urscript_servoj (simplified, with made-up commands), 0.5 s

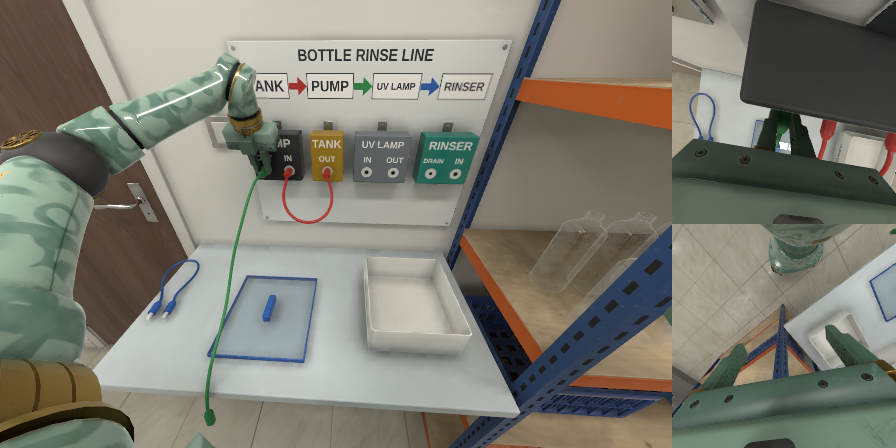R joints 138 42 -82 115 -96 135 -148, 305 -162 1274, 0 0 -100, 0 100 0, 110. L joints 119 62 -94 78 -134 113 2, 555 485 1172, 30 16 -94, 42 -91 -2, 17. Torso joints 335. Base. Head 29 34. Camera 140 41 1390, 73 40 -56, 48 -88 0
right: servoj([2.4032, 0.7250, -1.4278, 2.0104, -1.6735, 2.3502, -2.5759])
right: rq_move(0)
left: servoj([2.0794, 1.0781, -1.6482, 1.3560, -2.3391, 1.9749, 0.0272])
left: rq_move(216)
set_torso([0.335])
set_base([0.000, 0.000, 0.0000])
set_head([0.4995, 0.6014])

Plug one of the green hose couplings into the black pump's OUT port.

right: servoj([2.3997, 0.7165, -1.4369, 1.9967, -1.6801, 2.3491, -2.5847])
left: servoj([2.0510, 1.0588, -1.6334, 1.3121, -2.3430, 1.9136, 0.0370])
left: rq_move(255)
set_head([0.4975, 0.6011])
